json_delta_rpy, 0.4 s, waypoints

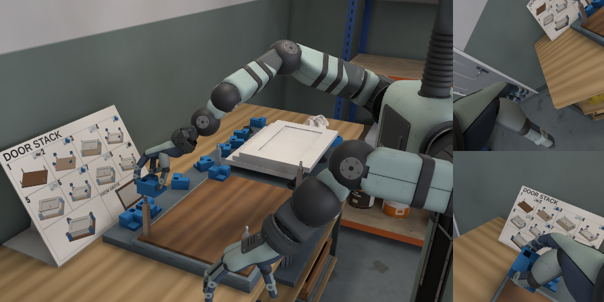R 693 -36 191, 26 43 -86, 86 -51 0, 46, tips 14 10 105, 19 69 105, 5 69 105, -9 36 47. L 512 379 219, 0 0 -100, -99 12 0, 81, tips 13 10 103, 18 -89 104, 3 -89 105, -11 -90 102. Base. Camera 592 954 716, -8 -91 -41, -100 7 3

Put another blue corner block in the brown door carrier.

{"right": {"position": {"x": -1.2, "y": 0.1, "z": -41.2}, "rotation": {"roll": -1.0, "pitch": -0.4, "yaw": 1.6}, "grip": 0.39, "thumb": {"thumb_x": 1.5, "thumb_y": 24.4, "thumb_z": -4.6}, "index": {"index_x": -0.8, "index_y": -11.8, "index_z": -1.5}, "middle": {"middle_x": 0.5, "middle_y": -11.6, "middle_z": -2.8}, "ring": {"ring_x": 0.0, "ring_y": 0.1, "ring_z": 0.0}}, "left": {"position": {"x": -0.2, "y": 0.7, "z": -0.2}}}
